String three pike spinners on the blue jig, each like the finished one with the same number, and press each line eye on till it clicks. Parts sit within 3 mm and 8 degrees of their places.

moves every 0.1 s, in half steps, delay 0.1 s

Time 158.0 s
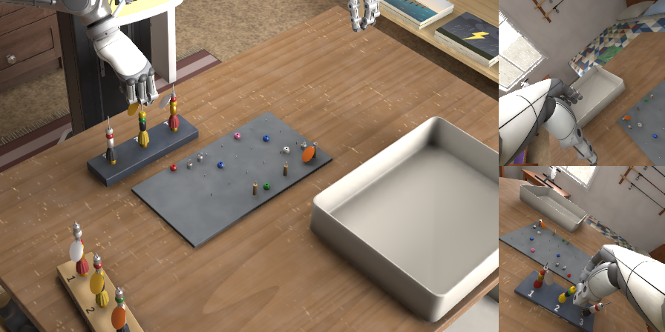C544 R463768570507600503567497426000t518541622i519563623m507547575r490545567e355712582 L559724590500600500444500583104t509510633i525388635m506387635r489387631e578714684

R499512502
R501522504
R501530504
R499530502500502500500
R499524502
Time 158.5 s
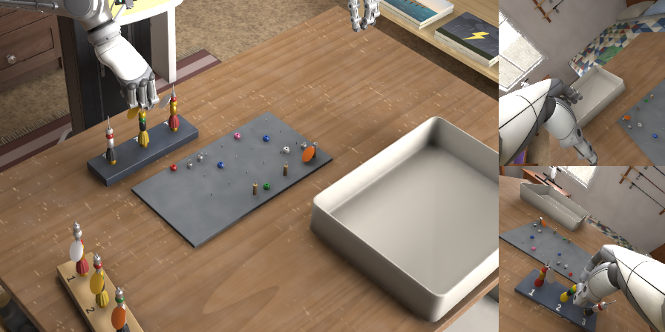C544 R463773570507600503567498426000t518542622i519563623m507547575r490545567e356713581 L559724590500600500444500583104t509510633i525388635m506387635r489387631e578714684

R499514504
R499508504
hold
hold
hold
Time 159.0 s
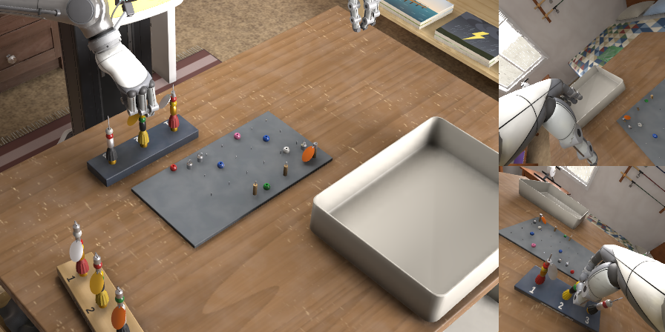C544 R463776570507600503567497426000t518542622i519563623m507547575r490545567e356714581 L559724590500600500444500583104t509510633i525388635m506387635r489387631e578714684

Rt500501500i500498500
Rt500499500i500499500
Ri500501500
Rt500499500
Rt500499500i500501500
Rt500498500i500501500
